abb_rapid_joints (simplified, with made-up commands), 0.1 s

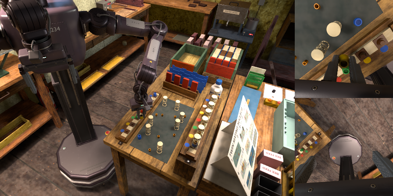R joints 165 -1 -141 98 -24 68 -165, 443 -12 495, 0 0 -100, 0 -100 0, 110. L joints 47 74 -71 114 -73 -19 116, 356 325 99, 0 0 -100, -16 -99 0, 19. Torso joints 791. Base. Camera 986 46 864, -66 33 -68, 43 90 2
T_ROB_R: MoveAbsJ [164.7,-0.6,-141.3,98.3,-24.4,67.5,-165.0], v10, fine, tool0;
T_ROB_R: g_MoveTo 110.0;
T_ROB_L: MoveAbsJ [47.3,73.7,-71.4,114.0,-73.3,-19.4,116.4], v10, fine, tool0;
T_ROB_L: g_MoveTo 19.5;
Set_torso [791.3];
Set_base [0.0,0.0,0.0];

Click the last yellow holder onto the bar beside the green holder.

T_ROB_R: MoveAbsJ [164.7,-0.5,-141.3,98.4,-24.4,67.4,-164.9], v10, fine, tool0;
T_ROB_L: MoveAbsJ [46.7,69.8,-75.7,115.0,-70.6,-23.8,120.1], v300, fine, tool0;
T_ROB_L: g_MoveTo 9.2;
Set_base [0.0,-0.1,0.0];
